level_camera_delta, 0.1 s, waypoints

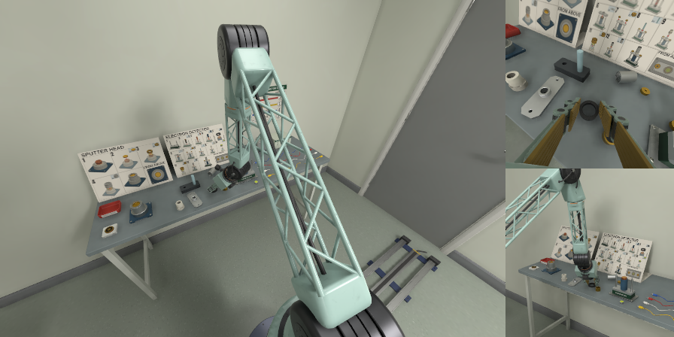R -248 740 780, -54 74 40, 59 0 81, 48. Base. Camera 776, 0 61 80, 100 0 0

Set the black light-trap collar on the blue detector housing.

R515466497500500500490 B500499500
